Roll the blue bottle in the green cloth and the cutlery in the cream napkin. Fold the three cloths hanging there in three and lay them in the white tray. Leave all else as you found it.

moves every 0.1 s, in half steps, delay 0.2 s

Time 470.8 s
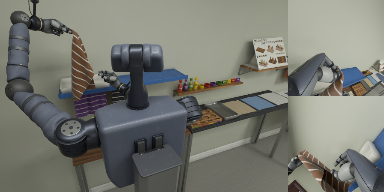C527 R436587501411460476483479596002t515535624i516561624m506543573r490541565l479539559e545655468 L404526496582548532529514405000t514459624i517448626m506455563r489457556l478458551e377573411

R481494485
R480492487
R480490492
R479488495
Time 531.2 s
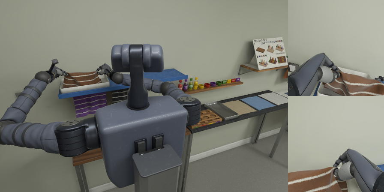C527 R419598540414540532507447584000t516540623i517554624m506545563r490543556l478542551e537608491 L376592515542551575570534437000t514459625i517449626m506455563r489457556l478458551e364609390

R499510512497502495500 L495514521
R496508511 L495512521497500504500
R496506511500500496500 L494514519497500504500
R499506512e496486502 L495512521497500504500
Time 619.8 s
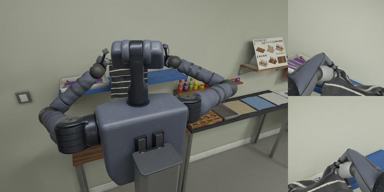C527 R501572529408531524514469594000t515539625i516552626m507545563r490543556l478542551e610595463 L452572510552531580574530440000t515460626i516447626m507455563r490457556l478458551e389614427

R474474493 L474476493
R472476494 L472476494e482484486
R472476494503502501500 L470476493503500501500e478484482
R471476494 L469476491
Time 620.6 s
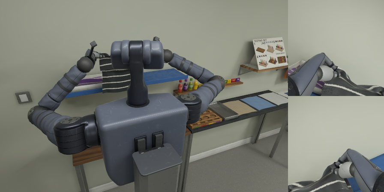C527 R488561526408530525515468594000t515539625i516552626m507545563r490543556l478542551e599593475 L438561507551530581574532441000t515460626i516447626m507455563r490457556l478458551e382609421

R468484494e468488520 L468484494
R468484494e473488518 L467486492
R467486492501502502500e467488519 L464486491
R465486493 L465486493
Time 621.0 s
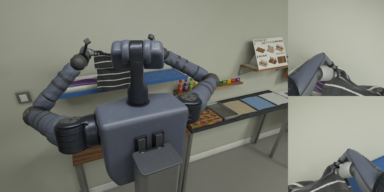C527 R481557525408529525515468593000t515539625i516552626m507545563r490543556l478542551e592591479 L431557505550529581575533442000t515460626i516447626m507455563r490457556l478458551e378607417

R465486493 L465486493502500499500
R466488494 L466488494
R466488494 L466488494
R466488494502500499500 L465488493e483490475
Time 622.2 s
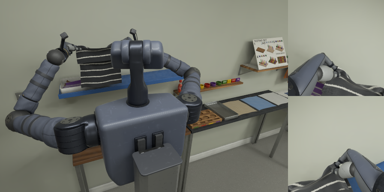C527 R458550522408528526516467593000t515539625i516552626m507545563r490543556l478542551e569586490 L408550502550528582575534443000t515460626i516447626m507455563r490457556l478458551e370605404

R465494497 L465492497
R479496499 L477494498
hold
hold
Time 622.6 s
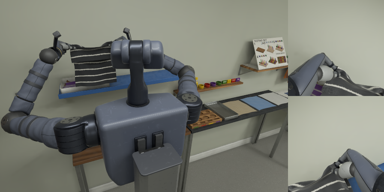C527 R451548521408527527517466593000t515539625i516552626m507545563r490543556l478542551e561584491 L400548501550527583575534444000t515460626i516447626m507455563r490457556l478458551e368604401

hold
L504500500
hold
L500502500
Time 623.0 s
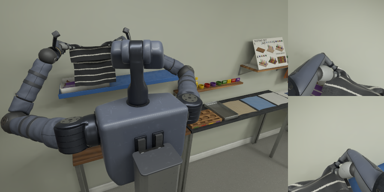C527 R451548522408527527517466593000t515539625i516552626m507545563r490543556l478542551e561584491 L400548501550527583575534444000t515460626i516447626m507455563r490457556l478458551e368604401

L502500499
hold
hold
hold
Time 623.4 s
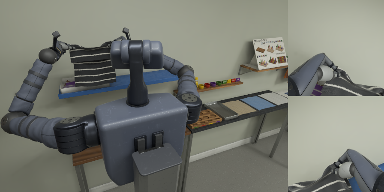C527 R450548522408527527517466593000t515539625i516552626m507545563r490543556l478542551e561584491 L400548501550527583575534444000t515460626i516447626m507455563r490457556l478458551e368604401

R484498499503498501500 L483498502501500502500
R469498500 L466498503503500501500
R461498502 L458498505
R460498504503500501500 L458500505
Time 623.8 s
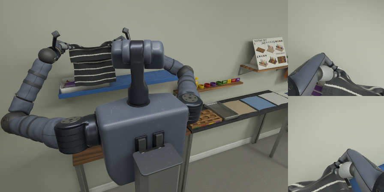C527 R449548522407526527517466592000t515539625i516552626m507545563r490543556l478542551e559584491 L398548502549527583575535444000t515460626i516447626m507455563r490457556l478458551e368604401

R461498508 L463498507503500501500
R466500512e467494501 L467498510
R469500515501502502500e469492500 L469500513502498499500
R470500517 L468500516502498499500
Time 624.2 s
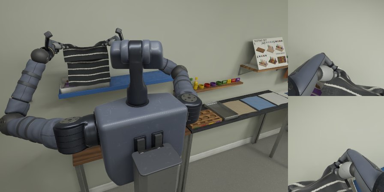C527 R440548523407526527517464592000t515539625i516552626m507545563r490543556l478542551e552584492 L389547503549526583575536444000t515460626i516447626m507455563r490457556l478458551e367605399

R469500518 L467500519
R467500519 L468500520
R469500519503500501500 L470500521503500501500
R473500522 L473498522e502490508
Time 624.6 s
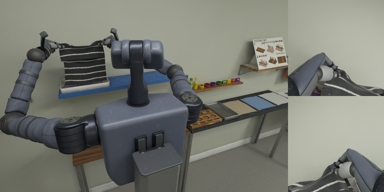C527 R433547527407525528518464592000t515539625i516552626m507545563r490543556l478542551e545583492 L382547507549525584575536445000t515460626i516447626m507455563r490457556l478458551e367604399

R475500526501502502500 L474498524502498499500
R477498527501502502500 L475498526
R477500527 L478500528503498501500
R482500531e480494496 L482500531
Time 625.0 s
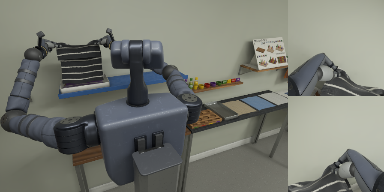C527 R427548532407524528518463591000t515539625i516552626m507545563r490543556l478542551e539583492 L376547513549524584576536446000t515460626i516447626m507455563r490457556l478458551e368603401

R483500533501500502500e485494496 L483502533
R487498533 L485500534
R487500533 L488500535
R488502535 L488502535
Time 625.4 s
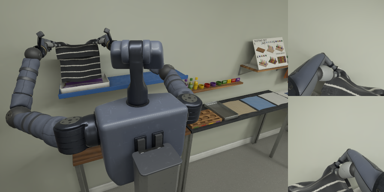C527 R422547539407523528518463591000t515539625i516552626m507545563r490543556l478542551e534582491 L372548520548523584576537446000t515460626i517447626m507455563r490457556l478458551e370602406

R488502535503502501500 L487502533
R487504533 L485502534
R485504534 L485504534
R485504534 L485504534502498499500
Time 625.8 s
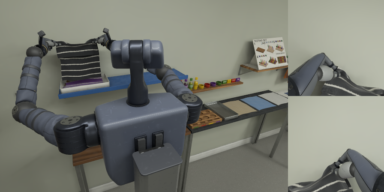C527 R420548547407523529519462591000t515539625i516552626m507545563r490543556l478542551e530582490 L369548527548523584576537446000t515460626i517447626m507455563r490457556l478458551e373599412

R487502533e478488491 L487502533
R489502532 L487504533
R489502532 L487504533
R487506533 L486504531
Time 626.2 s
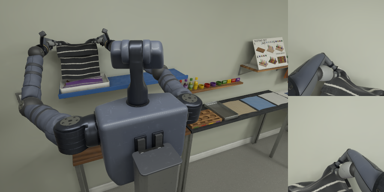C527 R416549555407522529519462590000t515539625i516552626m507545563r490543556l478542551e524581489 L366549535548522585576537447000t515460626i517447626m507455563r490457556l478458551e377596418

R490504525 L490502525
R495502516 L495500516
L496500506
R500498500 L500498500
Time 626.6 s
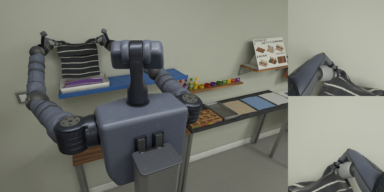C527 R414550561407522529519462590000t515539625i516552626m507545563r490543556l478542551e518579486 L364550541548522585576537447000t515460626i517447626m507455563r490457556l478458551e382593424

hold
L502500499501500502500
L500500500
hold
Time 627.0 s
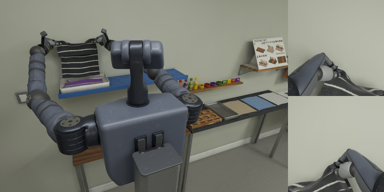C527 R414550561407522529519462590000t515539625i516552626m507545563r490543556l478542551e517579486 L364550542548522585576538447000t515460626i517447626m507455563r490457556l478458551e383592425

hold
hold
L499498498
hold
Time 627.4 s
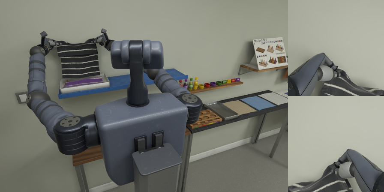C527 R414550562407522529519462590000t515539625i516552626m507545563r490543556l478542551e517579486 L363550542548522585576538447000t515460626i517447626m507455563r490457556l478458551e383592425

L499498498
hold
hold
hold
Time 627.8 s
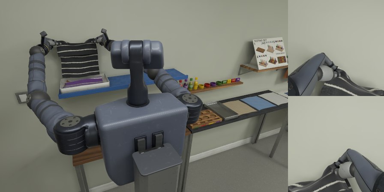C527 R414550561407522529519462590000t515539625i516552626m507545563r490543556l478542551e517579486 L363550542548522585576538447000t515460626i517447626m507455563r490457556l478458551e383592425

hold
hold
hold
hold
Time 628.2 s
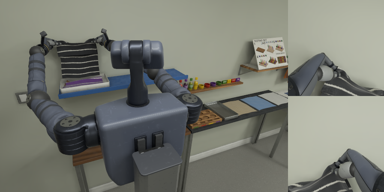C527 R414550562407522529519462590000t515539625i516552626m507545563r490543556l478542551e517579486 L363550542548522585576538447000t515460626i517447626m507455563r490457556l478458551e383592425

hold
hold
hold
hold
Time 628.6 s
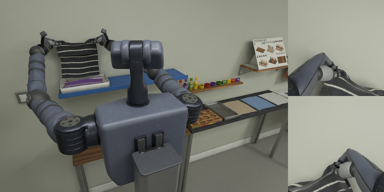C527 R414550562407522529519462590000t515539625i516552626m507545563r490543556l478542551e517579486 L363550542548522585576538447000t515460626i517447626m507455563r490457556l478458551e383592425

hold
hold
hold
hold
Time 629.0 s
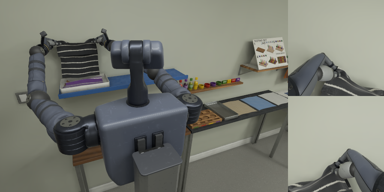C527 R414550562407522529519462590000t515539625i516552626m507545563r490543556l478542551e517579486 L363550542548522585576538447000t515460626i517447626m507455563r490457556l478458551e383592425

hold
hold
hold
hold
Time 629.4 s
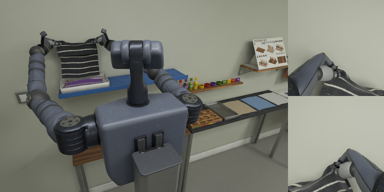C527 R414550562407522529519462590000t515539625i516552626m507545563r490543556l478542551e517579486 L363550542548522585576538447000t515460626i517447626m507455563r490457556l478458551e383592425

hold
R500502504 L500502504
R501506511 L500506509
R499510516 L500512513
R500514518 L499518516499500498500
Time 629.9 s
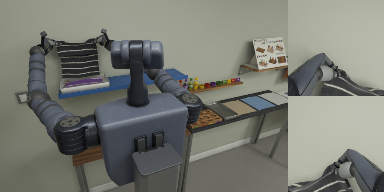C527 R414550562407522529519462590000t515539625i516552626m507545563r490543556l478542551e517579486 L363550542548522585576538447000t515460626i517447626m507455563r490457556l478458551e383592425

R500516513498502501500 L498522514
R500518509 L500524509
R499520503 L502524504
R501520497 L501524497
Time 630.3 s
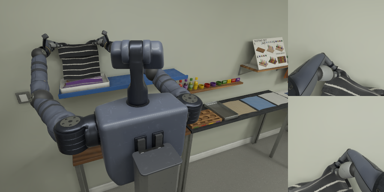C527 R414553566407522530520463591000t515539625i516552626m507545563r490543556l478542551e514580485 L363554546548522585576537447000t515460626i517447626m507455563r490457556l478458551e385592427

R504520494 L501524493
R506518490499498498500 L504520489498502501500
R508514485496498497500 L507514483496502500500
R510508479496500497500e528502511 L510508479e476512474
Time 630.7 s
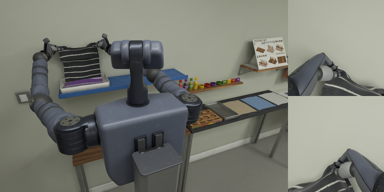C527 R414558565407522530520463591000t515539625i516552626m507545563r490543556l478542551e516583486 L363560545548523585576537447000t515460626i517447626m507455563r490457556l478458551e384596426

R510506475496500497500 L510508475496500500500e475510472
R509506473498498496500 L510506475496502500500
R508508476498498496500 L510508475496502500500
R510512479496498497500 L510512479
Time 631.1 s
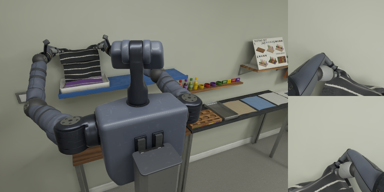C527 R416560560408525529519465592000t515539625i516552626m507545563r490543556l478542551e521585488 L365562540548525584576536445000t515460626i517447626m507455563r490457556l478458551e380599421

R509516482496500497500 L509514482496500500500
R509516482 L509516482496502500500
R508514480499498498500 L508516480
R505516479496498497500 L508516480497502499500
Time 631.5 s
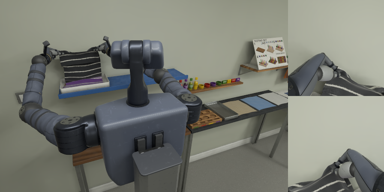C527 R417563556408528528518466592000t515539625i516552626m507545563r490543556l478542551e526587490 L367565536549528583576534444000t515460626i517447626m507455563r490457556l478458551e377603416

R506516481 L508516480496500500500
R507516483496500497500 L508516480
R507518483 L509518482497502499500
R507518483498498496500 L507516483496502500500
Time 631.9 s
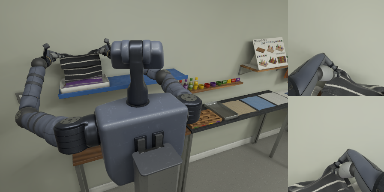C527 R419566552408529527517467593000t515539625i516552626m507545563r490543556l478542551e529590491 L368568532549529582575533443000t515460626i517447626m507455563r490457556l478458551e374606412

R507518483 L507518483
R507518483496500497500e513504503 L507518483496500502500
R507518483496500497500e517504503 L507518483
R507516483e517506503 L507518483496502500500
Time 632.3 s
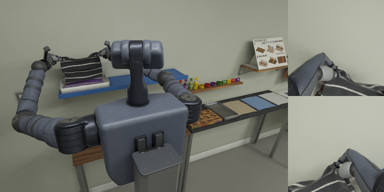C527 R420571548409532525515469594000t515539625i516552626m507545563r490543556l478542551e532592492 L370573528550532581575531442000t515460626i517447626m507455563r490457556l478458551e372609408

R507518483498498496500 L505518484
R505520484 L508520485496500500500
R506520486496500497500 L508518485496500500500
R506522486496500497500 L505520484
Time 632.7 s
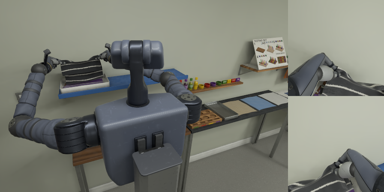C527 R422575544409534524514470594000t515539625i516552626m507545563r490543556l478542551e536593492 L371577524550534580575530441000t515460626i517447626m507455563r490457556l478458551e371611404

R506520486498500496500 L505520484496502500500
R505518484498500496500 L506520486
R505520484496500497500 L506520486496500500500
R506522486496500497500 L506520486496500502500
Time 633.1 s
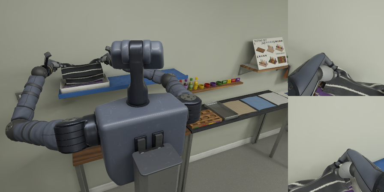C527 R423580541410536524514472595000t515539625i516552626m507545563r490543556l478542551e538596492 L372581521550536578574528439000t515460626i517447626m507455563r490457556l478458551e370614400

R506520486498500496500 L506520486496500502500
R505518488498500496500 L507520488496500500500
R504516489496500497500 L505514491496500500500
R503512492 L504510494
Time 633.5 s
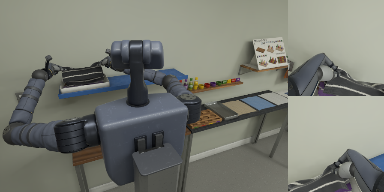C527 R424584538411539523513473595000t515539625i516552626m507545563r490543556l478542551e539598492 L374586518550539578574527439000t515460626i517447626m507455563r490457556l478458551e369616396

hold
hold
hold
hold
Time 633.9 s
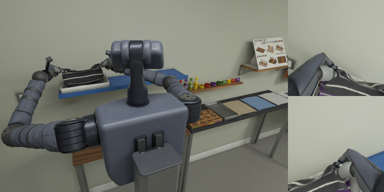C527 R425587537411540523513474596000t515539625i516552626m507545563r490543556l478542551e540599492 L374588517550540577574526438000t515460626i517447626m507455563r490457556l478458551e368616395

L499500498
hold
hold
hold
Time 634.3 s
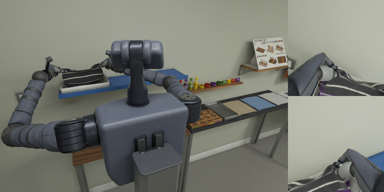C527 R425586537411540523513474596000t515539625i516552626m507545563r490543556l478542551e540599492 L374588517550540577574526438000t515460626i517447626m507455563r490457556l478458551e368616395

hold
R503500496 L503500496
R505498491499500498500e507492501 L505498491498498501500
R506498486e512492501 L508498485
R509496482 L508496480497500499500
R510498479497500499500 L508498480
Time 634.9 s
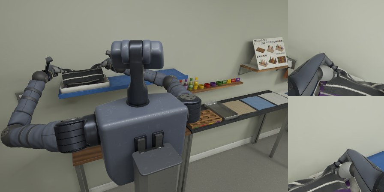C527 R425586536412541523513475596000t515539625i516552626m507545563r490543556l478542551e541599492 L374588516549541577575525439000t515460626i517447626m507455563r490457556l478458551e368616394

R508498480 L508498480
R506498481 L508498480497500499500
R506498481499500498500 L506498481
R509498482 L507498483
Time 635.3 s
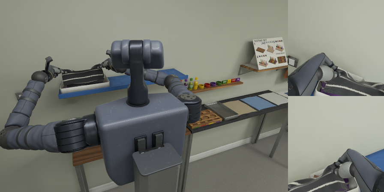C527 R427586532412541522513476596000t515539625i516552626m507545563r490543556l478542551e542598493 L376588512549541577575524438000t515460626i517447626m507455563r490457556l478458551e367616391

R509496482499498498500 L507498483498500501500
R507498488 L506498486
R505498491497500499500 L506498490
hold
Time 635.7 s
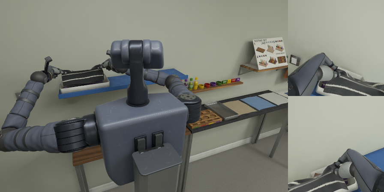C527 R428586528412542522512476596000t515539625i516552626m507545563r490543556l478542551e544598493 L378587508549542576575523438000t515460626i517447626m507455563r490457556l478458551e366616388

R499498498500500500500 L499500498499500498500
hold
hold
hold
